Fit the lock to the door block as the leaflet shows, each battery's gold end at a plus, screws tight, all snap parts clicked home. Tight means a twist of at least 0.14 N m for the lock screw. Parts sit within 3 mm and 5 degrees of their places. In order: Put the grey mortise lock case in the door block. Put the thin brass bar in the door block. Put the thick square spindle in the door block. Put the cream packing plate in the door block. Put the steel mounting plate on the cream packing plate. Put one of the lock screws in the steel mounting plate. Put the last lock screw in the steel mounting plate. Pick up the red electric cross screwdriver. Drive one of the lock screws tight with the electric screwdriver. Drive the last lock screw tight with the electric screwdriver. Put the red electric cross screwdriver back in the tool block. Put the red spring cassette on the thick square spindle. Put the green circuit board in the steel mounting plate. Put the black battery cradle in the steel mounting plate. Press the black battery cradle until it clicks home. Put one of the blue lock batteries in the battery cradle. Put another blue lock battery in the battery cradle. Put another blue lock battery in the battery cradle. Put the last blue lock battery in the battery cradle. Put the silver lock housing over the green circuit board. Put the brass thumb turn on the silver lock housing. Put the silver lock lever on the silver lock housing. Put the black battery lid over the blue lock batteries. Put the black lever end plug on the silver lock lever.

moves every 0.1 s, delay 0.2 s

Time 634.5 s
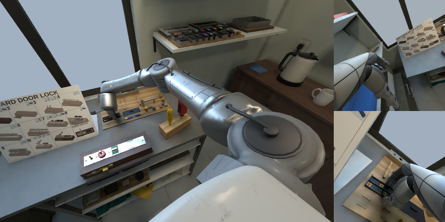C546 R419657391499600503458497591035t514524634i526575636m507575635r489545561e506565358 L350549215500600500563500422104t509510633i525388635m507387635r489387631e385553129 E461546

R522477473t501513498r500501499
R528478465t501513498
R531479462499501500500t501513498
R532482461t501513497
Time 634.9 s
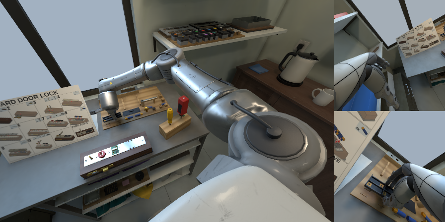C546 R426648381498600504458496591035t514524634i526575636m507575635r489546560e514556363 L350549215500600500563500422104t509510633i525388635m507387635r489387631e385553129 E461546

R532484460t501513497
R533485459t501513497
R533486459t501513497
R533487459t501513498
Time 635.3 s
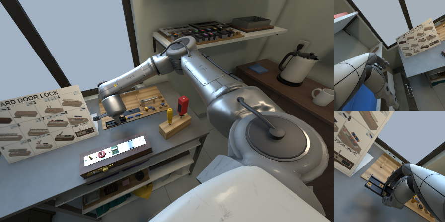C546 R439642364498600503459496591034t514524634i526575636m507575635r489546560e523549365 L350549215500600500563500422104t509510633i525388635m507387635r489387631e385553129 E461546

R533489459t501513498
R533491459t501513498
R533495460t501513497i499493498
R530500464t501513497
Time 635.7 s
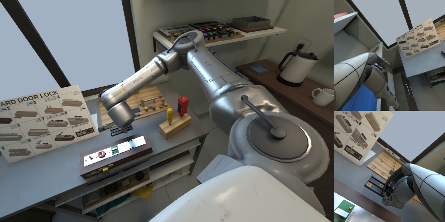C546 R453637347498600503459496591035t514524634i526575636m507575635r489546560e527546366 L350549215500600500563500422104t509510633i525388635m507387635r489387631e385553129 E461546

R523507473t501513497
R514512483t501513497
R507512492t501513498
R503510497499500499500t501513498
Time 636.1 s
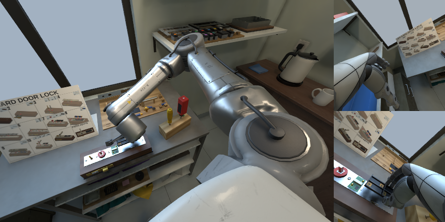C546 R462639336498600503459497591034t514524634i525575636m507575635r489546560e527549366 L350549216500600500563500422104t509510633i525388635m507387635r489387631e385553129 E461546

R502506499t501513498
Rt501514498
Rt501514497
Rt501513497
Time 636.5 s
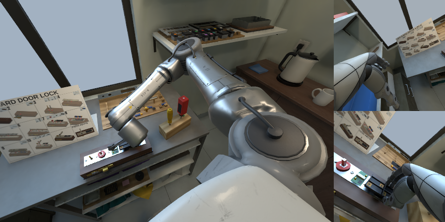C546 R462642335499600502459498591035t514524634i525574635m507575635r489546560e526551366 L350549215500600500563500422104t509510633i525388635m507387635r489387631e385553129 E461546

Rt501513497
R502500500503500503500t501513497
R502502499505500506500t501513498
R502505499504500504500t501513498
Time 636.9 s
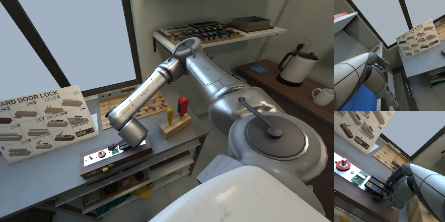C546 R462642335498600503459496591034t514524634i525575635m507575635r489546560e526552366 L350549215500600500563500422104t509510633i525388635m507387635r489387631e385553129 E461546

R502506500t501513498
R501505500t501514497
R501503500t501514497
R501501500t501513497
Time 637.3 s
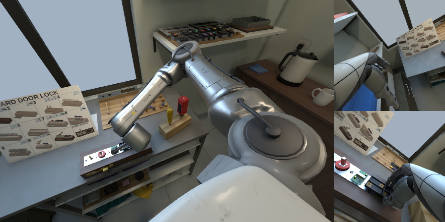C546 R463645335494600507459491591035t514524634i525574635m507575635r489546560e526555366 L350549216500600500563500422104t509510633i525388635m507387635r489387631e385553129 E461546

Rt501513497
Rt501513498
Rt501513498
Rt501510498i500495499m499496499
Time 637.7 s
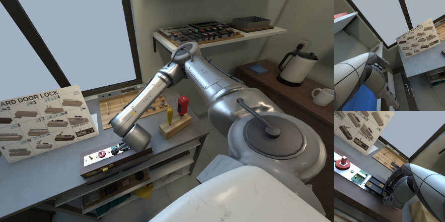C546 R462645335494600507459492591035t514524634i525574635m507575635r489546560e526555366 L350549216500600500563500422104t509510633i525388635m507387635r489387631e385553129 E461546

Rt500503500i500498500m500499500
Rt500500499i500501500m500501500
Rt500499500
Ri500501500m500501500
Rt500499500i500501500m500501500
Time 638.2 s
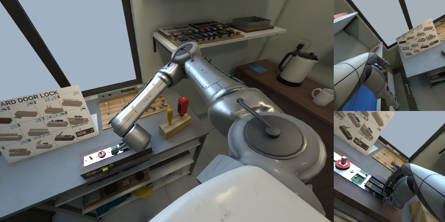C546 R462645335494600507459492591038t514522634i526576636m507576635r489546560e526555366 L350549216500600500563500422104t509510633i525388635m507387635r489387631e385553129 E461546

R501500499t500497500i500503500m500503500
Rt499495500i500507500m500506500r500499503
Rr500498506
Rt500499500i500503500r500498508
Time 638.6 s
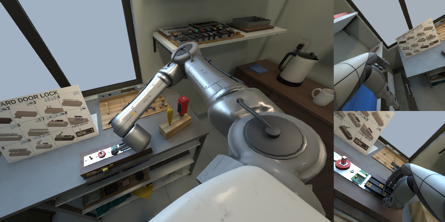C546 R462645335494600507459491591044t513519634i526579636m507579635r489546561e525555366 L350549216500600500563500422104t509510633i525388635m507387635r489387631e385553129 E461546

R502499500r500498507
R502494500r500499505
R501490500t500501500
R501488500
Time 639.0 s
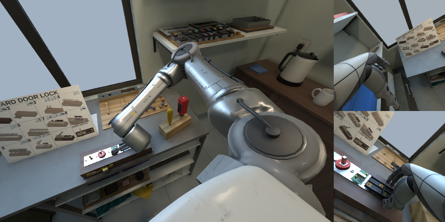C546 R463644335494600507459491591048t513518634i526583636m507583635r489543570e526555366 L350549216500600500563500422104t509510633i525388635m507387635r489387631e385553129 E461546

R499488502
R488492511
R477496519
R482501515
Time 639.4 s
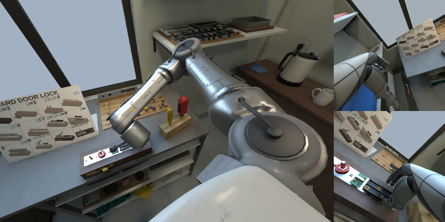C546 R460640337494600507459491591047t513519634i526582636m507583635r489543571e526551366 L350549216500600500563500422104t509510633i525388635m507387635r489387631e385553129 E461546

R494504505
R501507500
R502508499
R502511500
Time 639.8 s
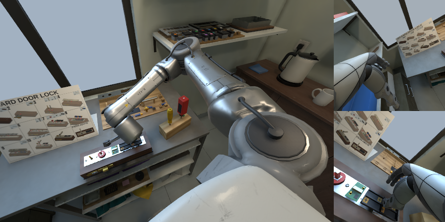C546 R455641341495600507459492591047t513519634i526582636m507583635r489543571e525551366 L350549216500600500563500422104t509510633i525388635m507387635r489387631e385553129 E461546

R501513501
Rt500498501
R502511501
R502504501t500498501
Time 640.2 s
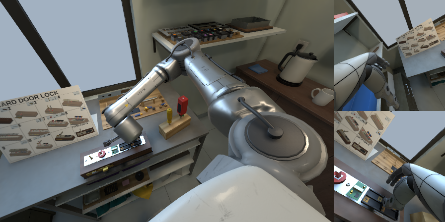C546 R455642341495600505459493591046t514520633i526582636m507583635r489543571e524552367 L350549216500600500563500422104t509510633i525388635m507387635r489387631e384553130 E461546

R502498500t499497501
R502497500
R502497499
Rt500501500
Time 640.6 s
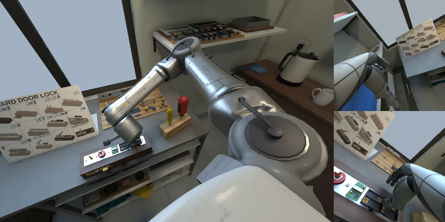C546 R456641341495600506459493591048t513518634i526582636m507583635r489543571e525551366 L350549216500600500563500422104t509510633i525388635m507387635r489387631e385553129 E461546

R502498499501500501500
hold
hold
R501496500
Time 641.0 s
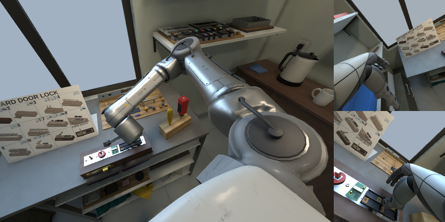C546 R456641341494600507459491591048t513519634i526582636m507583635r489543571e525551366 L350549216500600500563500422104t509510633i525388635m507387635r489387631e385553129 E461546

R501493500
R501494500
hold
hold
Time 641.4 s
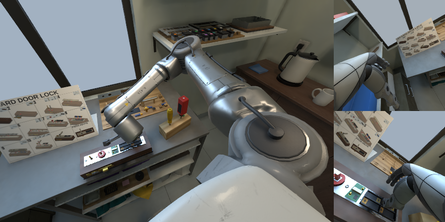C546 R455639341494600507459491591048t513519634i526582636m507583635r489543571e525550366 L350549215500600500563500422104t509510633i525388635m507387635r489387631e385553129 E461546

hold
Rt500499500i500502500m500499500
Rt499493501i498509502m499489494
Rt497483501i495519501m498473478
Rt496476499i494524499m499467457
Rt497479498i494519497m501480459
Ri495510497m501493471
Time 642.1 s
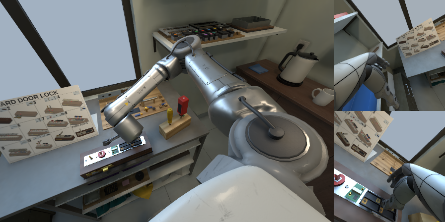C546 R455639341494600507459491591056t511507636i522597637m505561620r489543571e525550366 L350549215500600500563500422104t509510633i525388635m507387635r489387631e385553129 E461546

hold
Rm500499494
hold
R502499503t501506501i500499500
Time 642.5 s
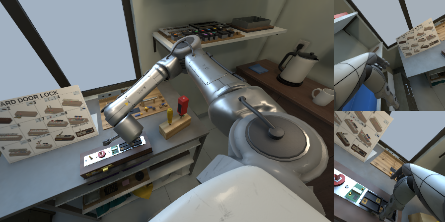C546 R455639341494600507459491591071t509490633i517608636m506548582r489543571e525550366 L350549215500600500563500422104t509510633i525388635m507387635r489387631e385553129 E461546

R502500509t502509501i500496500
R502501517t502511500i500494499
R503503526499500499500t502510500i500496499
R504504535498500499500t502510498i500497498
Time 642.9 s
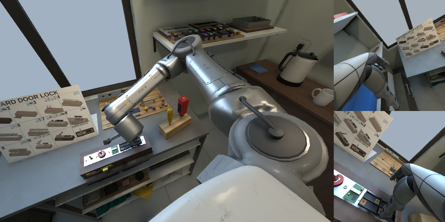C546 R456639343494600507459491591060t510498634i517601637m506547581r489543571e528549366 L350549216500600500563500422104t509510633i525388635m507387635r489387631e385553129 E461546

R504506544498500499500t502510495i500495499
R504507550498500499500t503510492i500492496
R504507551498500499500t503510490i500490493
R504507551498500499500t502510493i499490490
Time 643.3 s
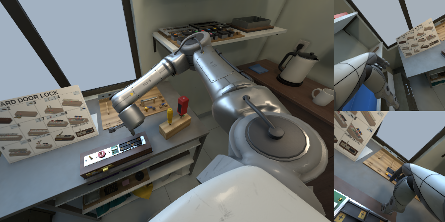C546 R456642359496600505459494591044t512511631i517596635m506547581r489543571e536547367 L350549216500600500563500422104t509510633i525388635m507387635r489387631e385553129 E461546

R504508551499500499500t502509497i500491492
R504510550499500499500t501507499i501491495
R505512547499500499500i501491499
R504512538499500500500i501490500
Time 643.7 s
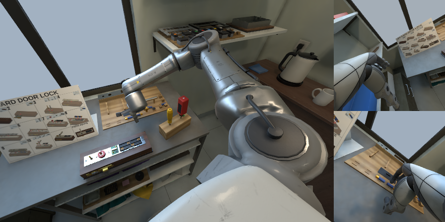C546 R458645381499600502459498591025t515523623i516582624m506547581r489543571e541547368 L350549215500600500563500422104t509510633i525388635m507387635r489387631e385553129 E461546

R503512527t500502500i500495500
R502511515t501503500i501494499
R502510505500500500500t501504500
R501507500t501505500
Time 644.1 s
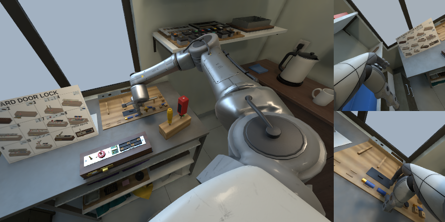C546 R459651395500600500459500591017t516527622i517572624m506547580r489543571e541550368 L350549215500600500563500422104t509510633i525388635m507387635r489387631e385553129 E461546

Rt501505500i500498500
Rt500502499i500497499m500500499
R501500499t500501500i500499500m501500500
hold
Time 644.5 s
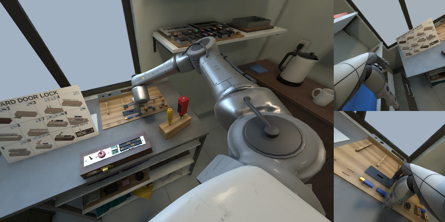C546 R459654396500600500459500591009t517532622i518569623m506547580r489543571e540551368 L350549215500600500563500422104t509510633i525388635m507387635r489387631e385553129 E461546

R501501499500502501500m500500501
R501503499500505501500
R501507499501506500500
R501510499
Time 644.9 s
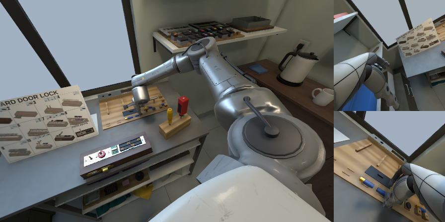C546 R459654395500600500461500592009t517533622i518568623m507547580r489543571e540552368 L350549215500600500563500422104t509510633i525388635m507387635r489387631e385553129 E461546

R501512499500501500500
R501513499
R502511500
R502507500
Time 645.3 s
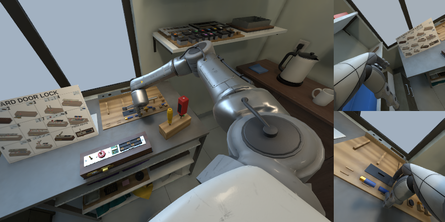C546 R459659395500600500465500594009t517533622i518568623m507547580r489543571e538556367 L350549215500600500563500422104t509510633i525388635m507387635r489387631e385553129 E461546

R501503500
hold
hold
hold
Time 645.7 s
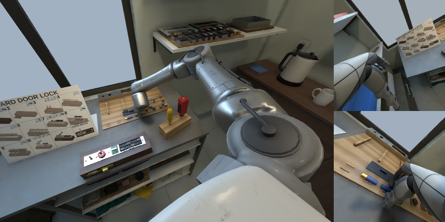C546 R459662395500600500465500594009t517533622i518568623m507547580r489543571e537558367 L350549215500600500563500422104t509510633i525388635m507387635r489387631e385553129 E461546

Rt500503500i500497500
Rt501505500i500496500
Ri501495500
Rt501505500i501495500
Rt501505500i501495500
Ri499500500
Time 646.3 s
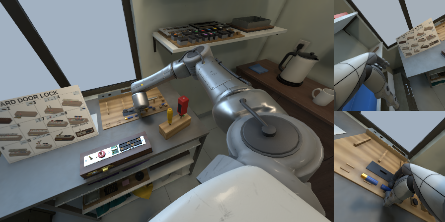C546 R459662395500600500465500594002t517537622i519564624m507547580r489543571e537557367 L350549215500600500563500422104t509510633i525388635m507387635r489387631e385553129 E461546

Rt500502499i500498499m500500499
Rt500504498i500495497m500500497r500501498
Rt500504498i501494497m500500496r500500497
Rt500506498i501493497r500500497
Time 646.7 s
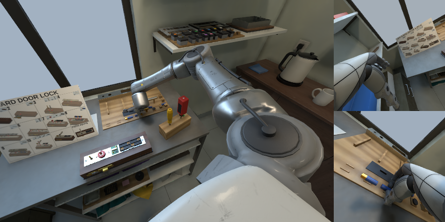C546 R459661395500600500465500594000t518539622i519564624m507547580r489543571e537557367 L350549215500600500563500422104t509510633i525388635m507387635r489387631e385553129 E461546

Rt500507497m500500497r500500497
Rt500508497i501492497m500500497r500500497
Rt501508497m500500497r500500497
R501496499t501508497m500500497r500501497
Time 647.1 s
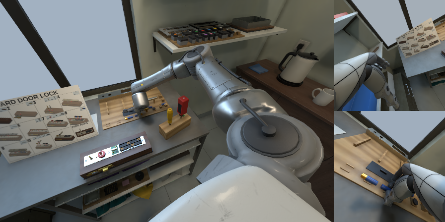C546 R459662395500600500465500594000t518539622i519563623m507547575r489544567e537557367 L350549215500600500563500422104t509510633i525388635m507387635r489387631e385553129 E461546

R502490499
R501484494t500508497m500500497r500501497
R499480485501500499500t500509497m500500497
R497478472501499497500
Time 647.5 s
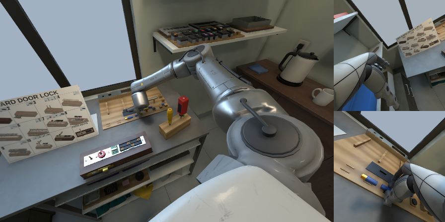C546 R459659395500600500465500594000t518539622i519563624m507547572r489545563e539555367 L350549215500600500563500422104t509510633i525388635m507387635r489387631e385553129 E461546

R496478460501499496500t500508497m500501498r500501499
R495478452501499495500t500508497e483485499
R495480449502499495500t500508497m500501499r500502499e477487498
R495482449502499495500t500508497m500501499
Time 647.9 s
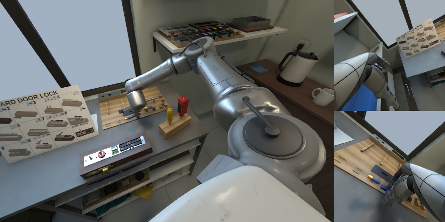C546 R457650382503600502464499593000t518539622i519562624m507547569r489545561e536549367 L350549215500600500563500422104t509510633i525388635m507387635r489387631e385553129 E461546

R495483449501499495500t500508497
R495485448501499495500t500508497
R494486447501499494500t500508497
R494488448502499494500t500508497
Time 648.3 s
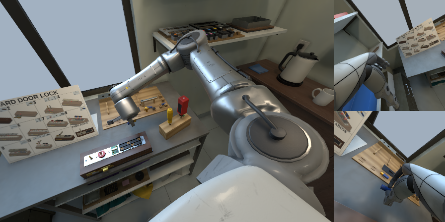C546 R455643361509599505462499593000t518539622i519562624m507549568r489547560e525545366 L350549215500600500563500422104t509510633i525388635m507387635r489387631e385553129 E461546

R495490450502499495500t500508497
R496494457501499496500t500508497
R498499468501499497500t500508497
R499505480t500508497
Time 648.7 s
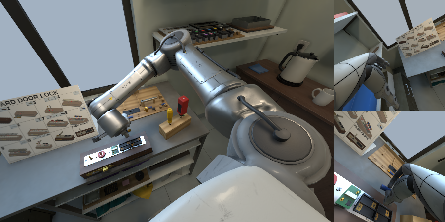C546 R453638340516598508461499592001t518539623i519562624m507549568r489547560e511545362 L350549215500600500563500422104t509510633i525388635m507387635r489387631e385553129 E461546

R500508491500500499500t500508497
R501507498499500499500t500508497
Rt500508497
Rt500508497
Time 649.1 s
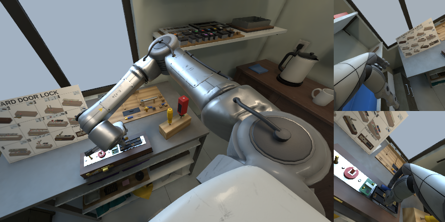C546 R452640333518598509460499592001t518539623i519562624m507549568r489547560e506548360 L350549216500600500563500422104t509510633i525388635m507387635r489387631e385553129 E461546

Rt500508497
Rt500508497
R502500500500501501500t500508497
R503501500500503503500t500508497
R503502500500503504500t500508497
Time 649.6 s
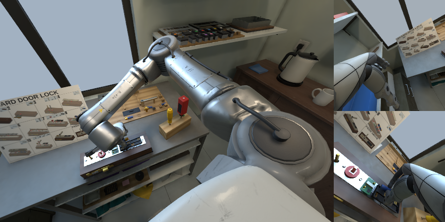C546 R452641333519598508460500592001t518539623i519562624m507549568r489547560e506548360 L350549216500600500563500422104t509510633i525388635m507387635r489387631e385553129 E461546

R503503500t500509497
R502505500t500509497
R501505499t500508496
R500504499t500508496
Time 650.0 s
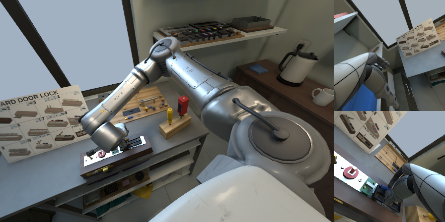C546 R453642333515599508463499593001t518539623i519562624m507549568r489547560e507550360 L350549216500600500563500422104t509510633i525388635m507387635r489387631e385553129 E461546

R499502499t500508496
R499501499499500503500t500508497
R501501499496500508500t500508497
R503502500495500512500t500509497
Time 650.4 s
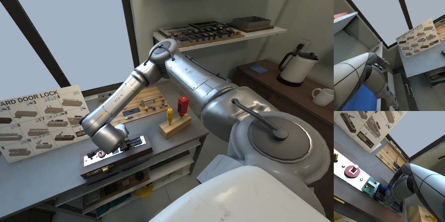C546 R452644333515599508463499593001t518539622i519562624m507549568r489547560e507551360 L350549216500600500563500422104t509510633i525388635m507387635r489387631e385553129 E461546

R503503501495500512500t500508497
R503504501496500509500t500508497
R503504500497500506500t500508497
R502503500t500509497
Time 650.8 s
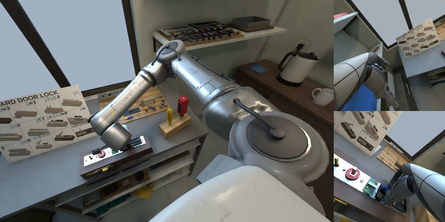C546 R452645333500600501463499593001t518539622i519562624m507549568r489547560e515553363 L350549216500600500563500422104t509510633i525388635m507387635r489387631e385553129 E461546

R502501500t500509497
R502500500500500501500t499509497
Rt499509497
Rt499509497
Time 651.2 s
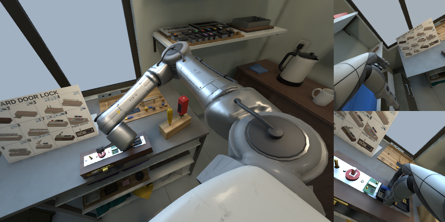C546 R452646333496600499463500593001t518539623i519562624m507549568r489547560e517554364 L350549216500600500563500422104t509510633i525388635m507387635r489387631e385553129 E461546

R501500500t500504498i501496498
Rt500500499i500500501
Rt500499500i500501500
hold
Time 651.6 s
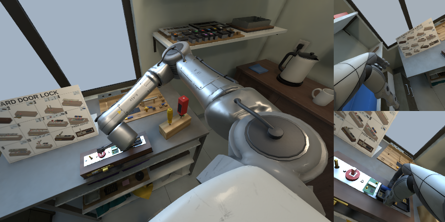C546 R452646333496600499463499593001t518538623i519562624m507549568r489547560e517554364 L350549216500600500563500422104t509510633i525388635m507387635r489387631e385553129 E461546

Rt500499500i500502500
Rt500498500i500503500
Rt499496500i499505501
Ri499505501
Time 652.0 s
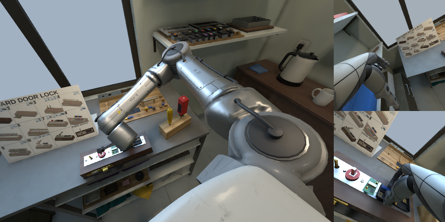C546 R452646333496600499463499593002t518538622i519563623m507549568r489547560e517554364 L350549216500600500563500422104t509510633i525388635m507387635r489387631e385553129 E461546

hold
Ri500501500m500499503r500499502
Ri500499500m500499506r500497506
Rm500500506r500497507
